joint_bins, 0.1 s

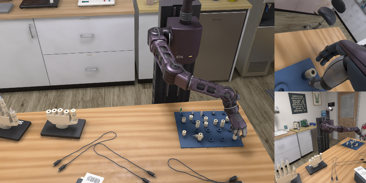R joints 85 -2 -96 63 61 -55 48, 595 154 918, 0 0 -100, 90 44 0, 36, tips 12 15 105, 20 64 105, 5 64 105, -8 34 55, -18 33 50. Torso joints 646. Base. Camera 1410 -391 1877, -77 7 -63, 9 100 0

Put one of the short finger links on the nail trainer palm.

126 128 127 127 126 130 128 66 128 138 128 128 118 128 128 118 128 128 128 128 128 128 128 128 128 128 128
